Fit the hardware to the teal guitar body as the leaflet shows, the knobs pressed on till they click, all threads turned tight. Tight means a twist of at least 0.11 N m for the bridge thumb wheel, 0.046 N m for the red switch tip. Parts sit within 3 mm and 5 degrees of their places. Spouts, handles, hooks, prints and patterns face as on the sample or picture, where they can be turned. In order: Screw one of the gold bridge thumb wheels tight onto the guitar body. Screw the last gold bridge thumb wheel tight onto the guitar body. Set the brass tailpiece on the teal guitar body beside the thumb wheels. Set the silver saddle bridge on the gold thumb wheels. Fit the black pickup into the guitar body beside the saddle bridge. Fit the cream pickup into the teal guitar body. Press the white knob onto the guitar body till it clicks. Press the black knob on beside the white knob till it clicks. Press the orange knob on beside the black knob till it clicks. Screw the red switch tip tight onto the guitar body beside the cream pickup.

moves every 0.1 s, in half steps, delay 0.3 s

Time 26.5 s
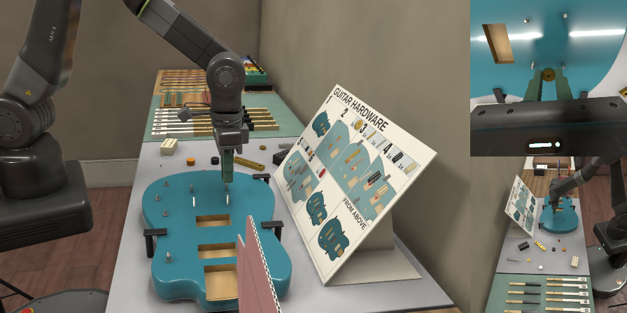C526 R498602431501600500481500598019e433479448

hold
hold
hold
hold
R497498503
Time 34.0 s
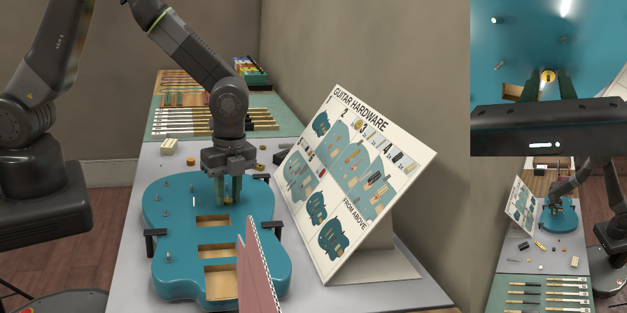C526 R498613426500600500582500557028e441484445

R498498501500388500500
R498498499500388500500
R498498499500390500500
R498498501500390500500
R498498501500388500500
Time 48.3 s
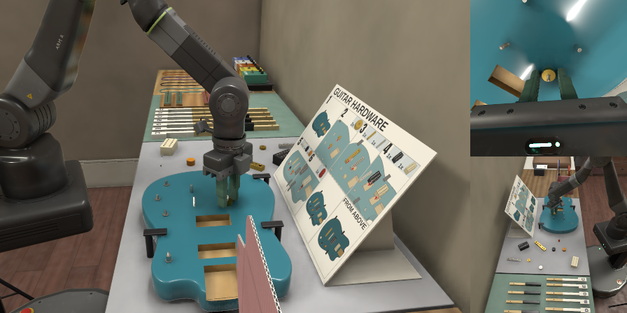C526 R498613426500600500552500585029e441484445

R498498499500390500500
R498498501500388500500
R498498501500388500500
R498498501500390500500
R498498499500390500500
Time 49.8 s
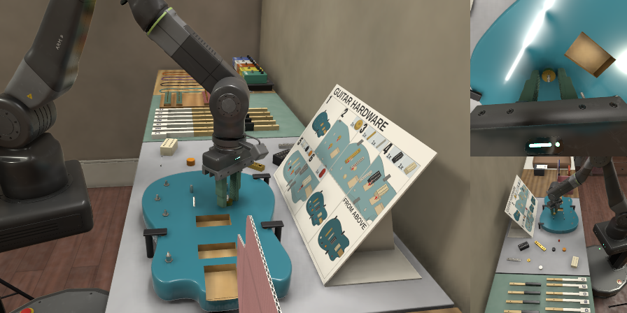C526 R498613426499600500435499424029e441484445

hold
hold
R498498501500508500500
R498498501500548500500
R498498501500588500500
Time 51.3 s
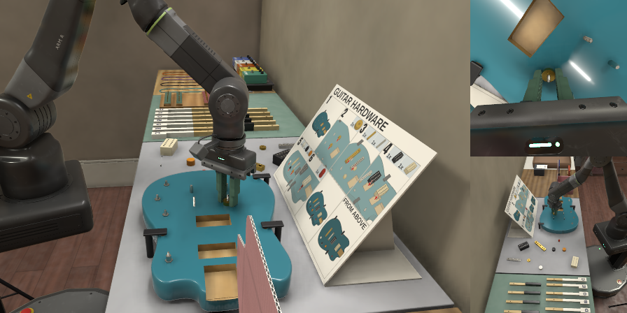C526 R498613426500600500424500565020e441484445

R498498501500612500500
R498498501501612498500
R498498501501610498500
R498498501500610500500
R498498501500612500500
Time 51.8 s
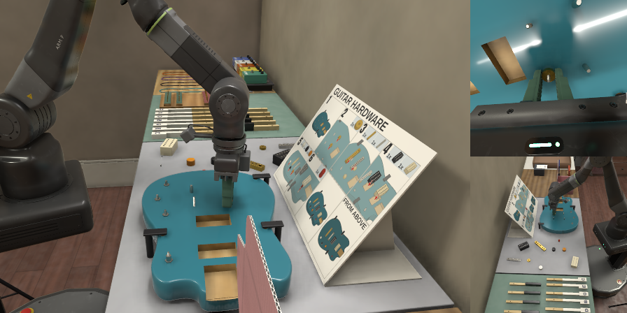C526 R498613426500600500518500598020e441484445

R498498501501612498500
R498498501501610498500
R498498501500610500500
R498498499500612500500
R498498499501612498500
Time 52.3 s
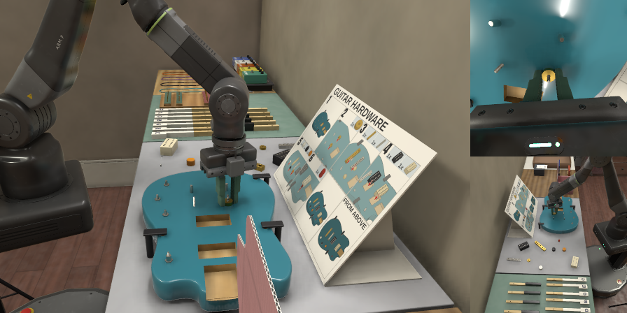C526 R498613426500600500594500534020e441484445

R498498501501610498500
R498498501500610500500
R498498501500610500500
R498498501500604500500
R498498501500566500500
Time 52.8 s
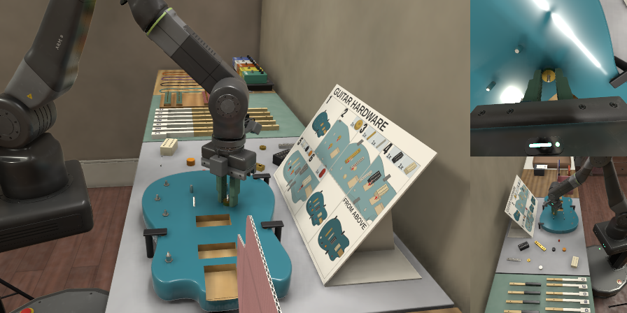C526 R498613426500600500577500436020e441484445

hold
hold
hold
R498498501500500500510
R498498501500500500509
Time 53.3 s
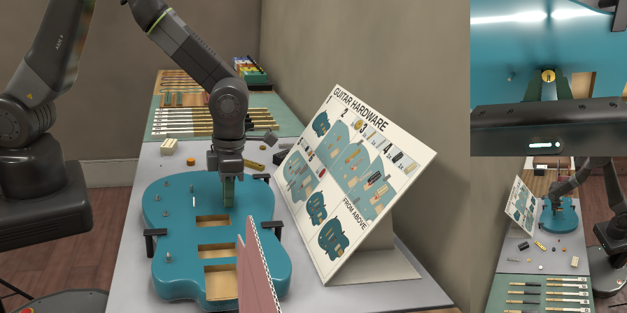C526 R498613426500600500517500401020e441484445

hold
hold
R498498499500476500500
R498498499500432500500
R498498499500400500500
R498498501500390500500
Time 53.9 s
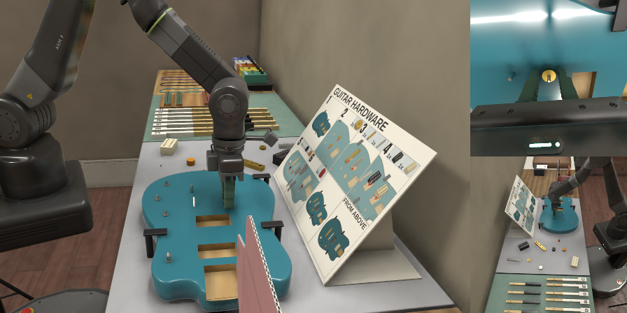C526 R498613426500600500517500402030e441484445

R498498501500388500500
R498498501501388498500
R498498499501390498500
R498498499500390500500
R498500501500390500500
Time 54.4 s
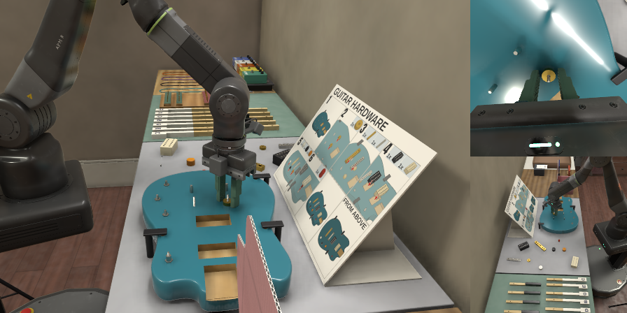C526 R498613426499600500586500449029e441484445

R498500501500390500500
R498498501500388500500
R498498499500388500500
R498498499500390500500
R498498501500390500500
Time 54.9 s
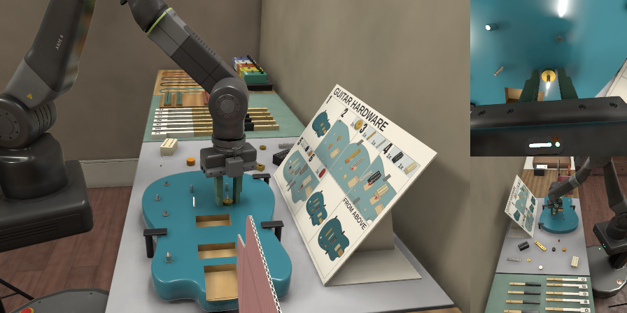C526 R498613426500600500588500548029e441484445

R498498501500388500500
R498498501500388500500
R498498499500390500500
R498498499500390500500
R498498501500390500500
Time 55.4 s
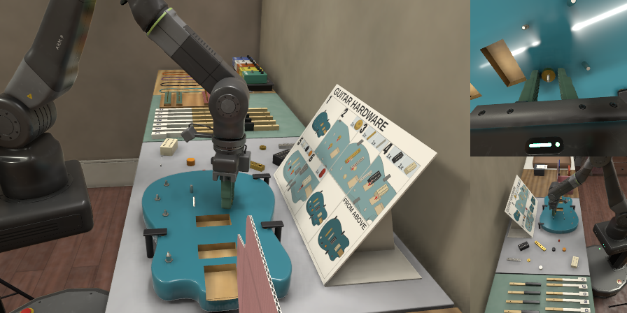C526 R498613426500600500503500600029e441484445

R498498501501388498500
R498498501501388498500
R498498499500390500500
R498500499498390499500
R498500501500390500500
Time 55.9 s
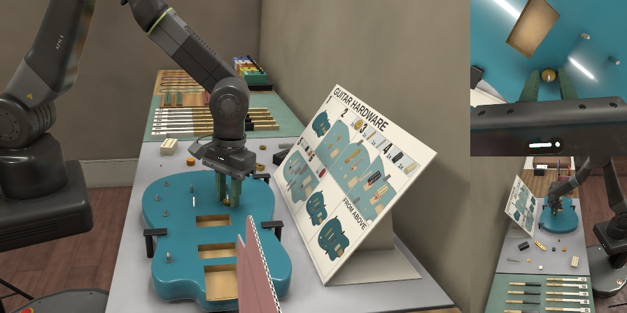C526 R498613426500600500415500553029e441484445

R498498501500388500500
R498498499500388500500
R498498501500414500500
R498498501501460498500
R498498501501490498500
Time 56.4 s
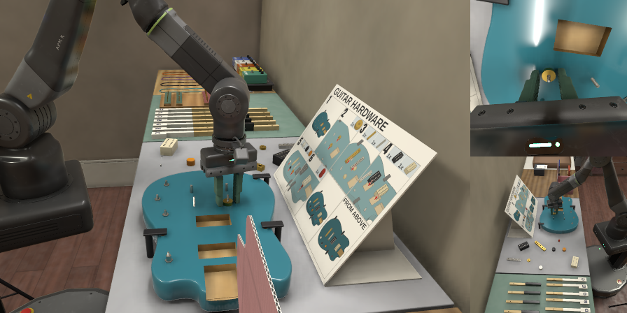C526 R498613426500600500412500453029e441484445

hold
R498498499500500500471
hold
hold
hold
hold
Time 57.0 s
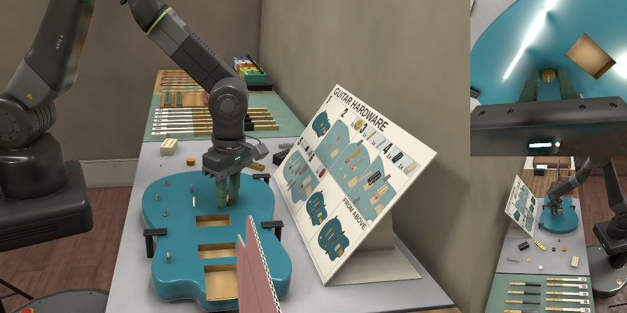C526 R498613426500600500436500423029e441484445

hold
R498498501500526500500
R498498501500570500500
R498498501500600500500
R498498501500608500500
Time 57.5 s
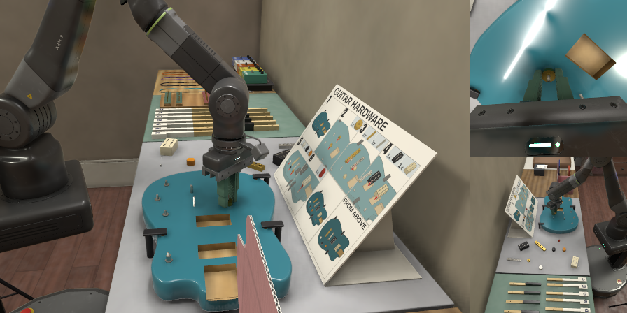C526 R498613426500600500435500424020e441484445

R498498501500610500500
R498498501500612500500
R498498501500612500500
R498498501500610500500
R498498501500610500500
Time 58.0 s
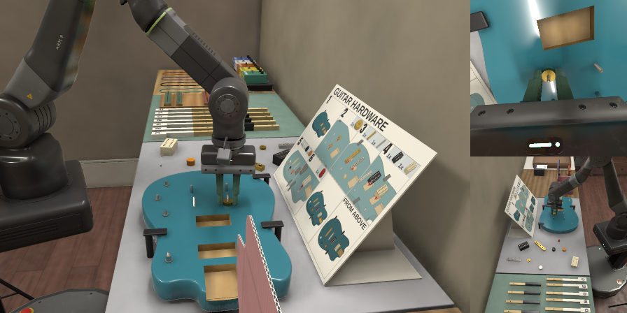C526 R498613426500600500400500508020e441484445

R498498501500612500500
R498498501500612500500
R499498502500610500500
R499498502500610500500
R499498502500612500500
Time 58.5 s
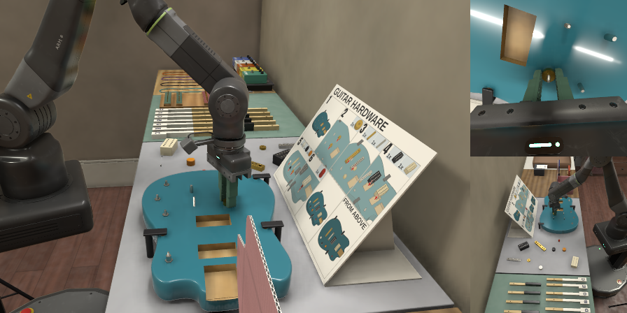C526 R498613426500600500457500590020e441484445

R498498499500612500500
R498498499500610500500
R498498499500610500500
R498498499498610499500
R498498499498612499500
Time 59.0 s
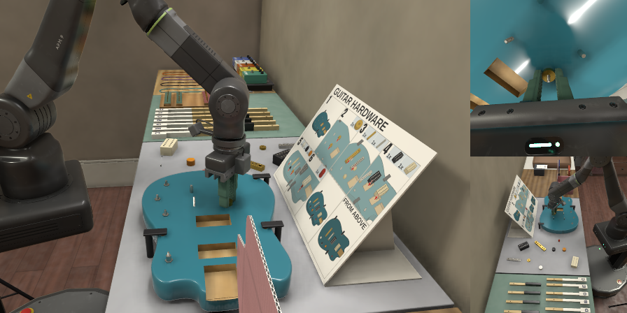C526 R498613426500600500556500583020e441484445

R498498499500612500500
R498498499500612500500
R498498501500612500500
R498498501500612500500
R498500501498612499500
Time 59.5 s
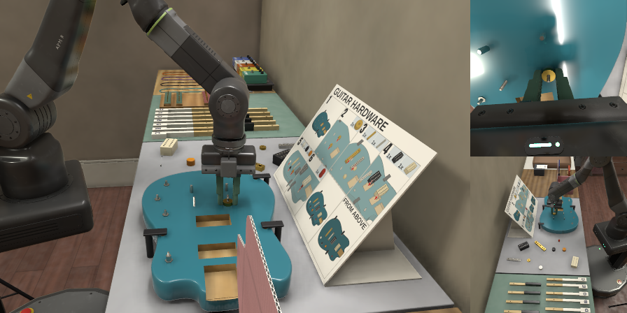C526 R498613426500600500600500494021e441484445

R498500501498614499500
R498500501501614498500
R498498499501588498500
R498498499500544500500
hold
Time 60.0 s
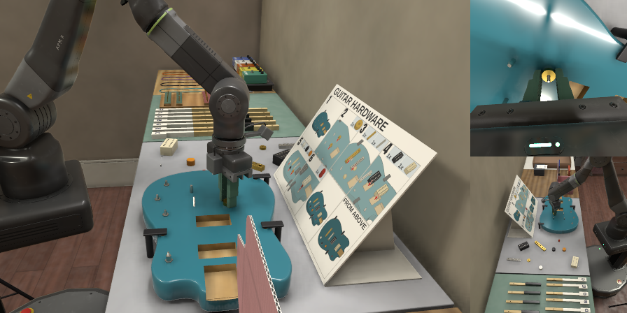C526 R498613426500600500545500411021e441484445

hold
R498498501500502500513
hold
hold
hold
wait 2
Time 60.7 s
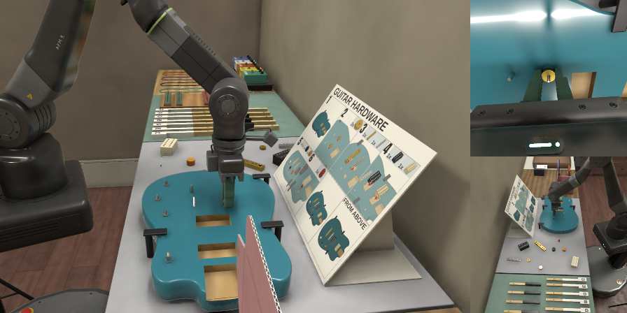C526 R498613426500600500518500402020e441484445

R499466502500500494500
R504438509499498487507
R509440542499488489500
R517462577499478496500
R521480597500474500500
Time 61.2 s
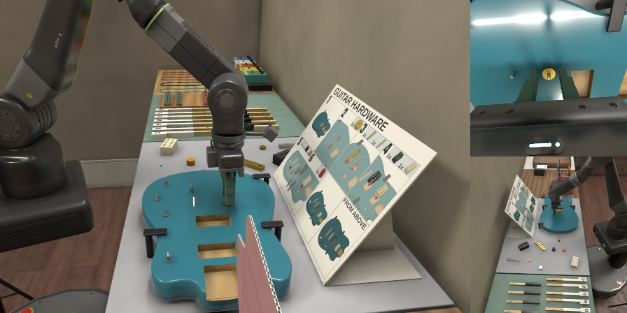C526 R499609426503600500517499401040e439482445

R523490599499472502500
R522496601499472502500
R520498601499472502500
R520498601501472502500
R523498599501474502500
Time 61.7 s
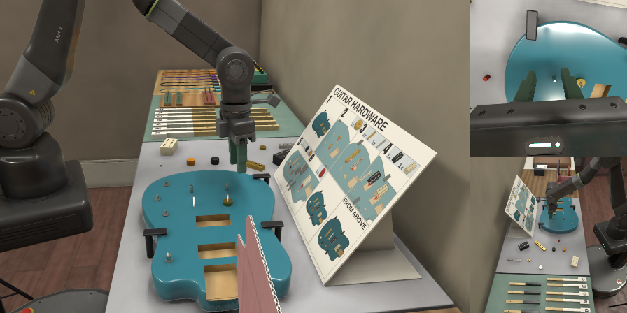C526 R504601448505600500538498407040e433479454

R523500599500474500500
R522500601500476500500
R520498601500476500500
R523498599502476499500
R523498599502478499500
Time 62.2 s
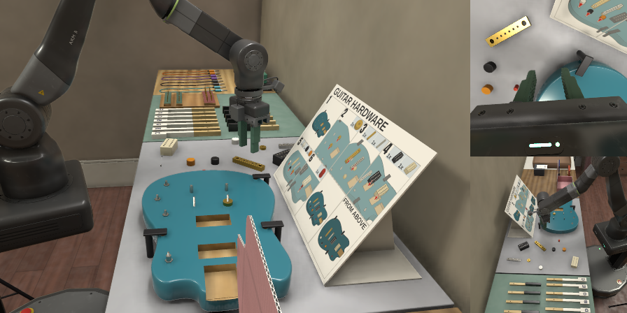C526 R511601476504600501560498420040e437483467

R525500600501478498500
R523504599501480498500
R523510599502480499500
R521518597502480499500
R521528591500482500500
